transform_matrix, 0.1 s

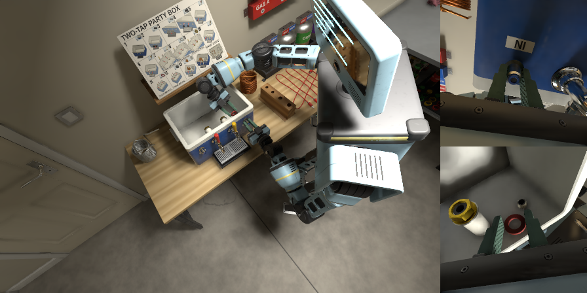R 487 -130 206, -60 10 -79, -64 -65 40, 33. L 401 -99 161, 71 -71 -2, 71 71 -1, 20. Base. Camera 268 507 1079, 24 -42 -87, -96 -21 -16
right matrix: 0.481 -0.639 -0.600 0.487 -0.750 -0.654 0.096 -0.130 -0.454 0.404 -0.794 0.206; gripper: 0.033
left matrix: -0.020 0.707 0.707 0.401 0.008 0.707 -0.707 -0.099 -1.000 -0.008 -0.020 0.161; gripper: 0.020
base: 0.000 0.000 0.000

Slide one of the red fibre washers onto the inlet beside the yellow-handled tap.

right matrix: 0.481 -0.639 -0.600 0.487 -0.750 -0.654 0.095 -0.130 -0.454 0.404 -0.794 0.206; gripper: 0.000
left matrix: -0.018 0.707 0.707 0.403 0.020 0.707 -0.707 -0.100 -1.000 0.002 -0.027 0.160; gripper: 0.000
